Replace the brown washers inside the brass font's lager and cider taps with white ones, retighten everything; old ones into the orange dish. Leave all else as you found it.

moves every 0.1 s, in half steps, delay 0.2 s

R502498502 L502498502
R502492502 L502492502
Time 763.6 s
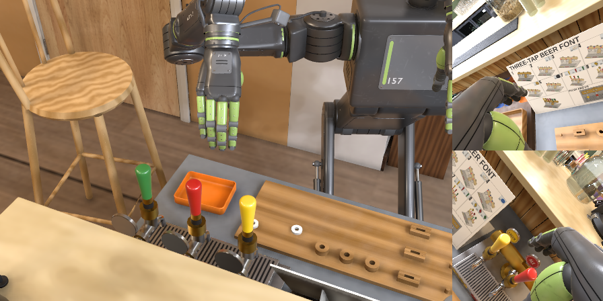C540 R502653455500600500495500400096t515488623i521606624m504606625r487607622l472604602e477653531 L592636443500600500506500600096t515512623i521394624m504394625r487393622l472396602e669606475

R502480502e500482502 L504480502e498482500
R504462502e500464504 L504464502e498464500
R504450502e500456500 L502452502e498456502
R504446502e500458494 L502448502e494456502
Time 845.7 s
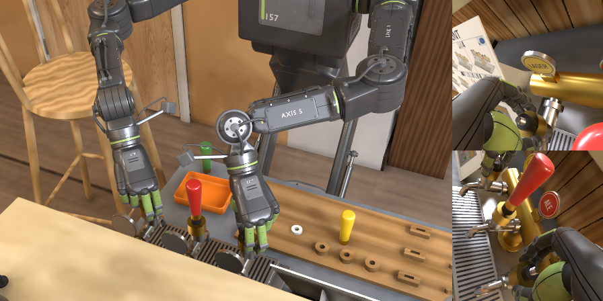C540 R460704453500600500544500410029t516525624i524569625m506569625r490542556l478542551e434646549 L509704430499600499456500590029t514476624i524432626m506431625r490458556l478459551e573646476

R502498502500486498500t500522493i498489497m500490496 Lt504480495i499511497m500510497
Rt500506498i500497499m500497499 L500496502502498500500t501494499i500503499m500503499
R500498502500500502500t500499500i500501500m500501500 Lt500501500i500499500m500499500
Rt500497500i500503500m500503500 Lt500503500i499496500m500497500
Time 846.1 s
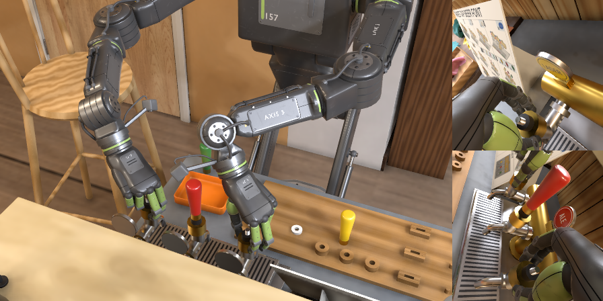C540 R459704453501600500565499424029t516525624i524569625m506569625r490543556l478542551e438650545 L509704430500600499435501576029t514476624i524432626m506431625r490457556l478459551e564646480

Rt500495500i500505500m500505500l500500501 Lt501505500i499494500m500495500r500500501
Rt499495500i499505500m500505500r500499502l500499501 Lt502505500i500495500m500495500r500501502l501502502
Rt499497500m500502500r500498506l501498505 Lt501502500r500502506l500502505
R504496502t499500500i499500500r500499505l501497505 Lt501500500m501500500r500501504l500501504
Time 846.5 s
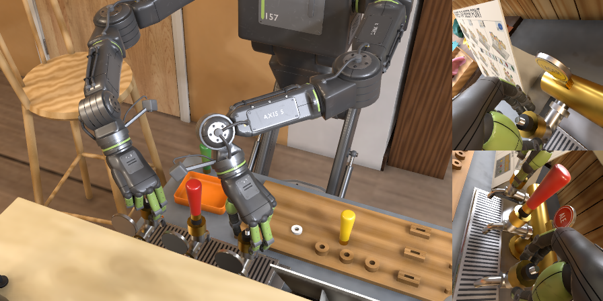C540 R459704453500600500565500424038t516520624i524573625m506573625r490542556l478542551e438650545 L509704430500600500436500576039t514480624i523427626m506426626r490457556l478459551e563645480

Ri500499500m501499500r500499503l501499505 Li500501500r500503504l500500503
Rr500500502l500500504 L506498502r500502504l500499503
Rr500500502 L508498502
Rr500500502 Ll500500502
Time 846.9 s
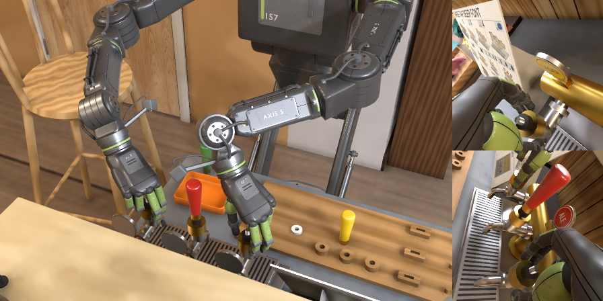C540 R459704453500600500565500424041t515519624i523575625m506574625r490541561l479539557e438649545 L509704430500600500436500577041t515481624i524425626m507425626r490460562l478460556e563645480

Rr500500502 Lr500499501
Rr500500502l501500501 Lr500499501
Rr500500502 Lr500499501l501500501
R502498502500520500500 L502498502500518500500
R502498502500550500500 L502498502500548500500
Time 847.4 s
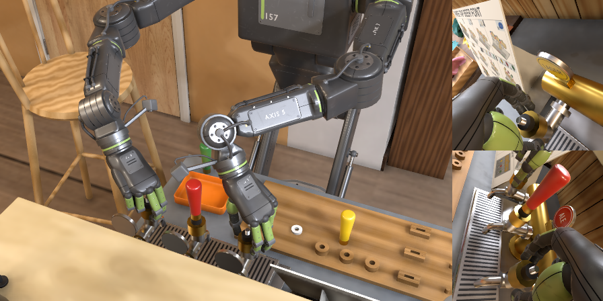C540 R459704453500600500565500424040t515519624i524574625m507574625r490541565l479539559e438649545 L509704430500600500436500576041t515481624i524426626m507425626r490460565l478460558e564645479

R502496502500566500500e477468523 L504498502500566500500l500501501
R504496502500570500500 L506498502500570500500
R504496502500570500500e496488502 L504498502500570502500
R504498500500570500500e504510496 L502498500500570502500
